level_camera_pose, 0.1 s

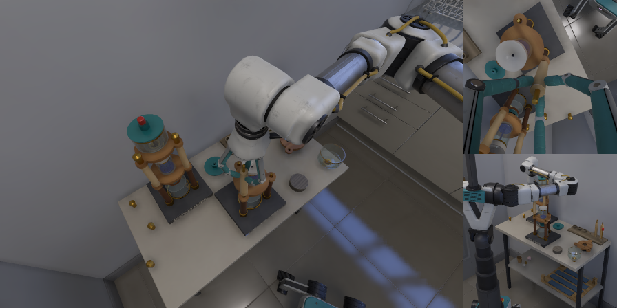R 11 507 276, -6 100 7, -41 4 -91, 17, tips 0 -16 198, 12 7 198, -12 7 198. Base. Camera 835, -3 83 56, 100 4 0
R503627319494600507459504409017t500500500i500500500m500500500 B500500500

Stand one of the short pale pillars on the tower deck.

R503627319494599508459505409002t500510497i487492494m513491494
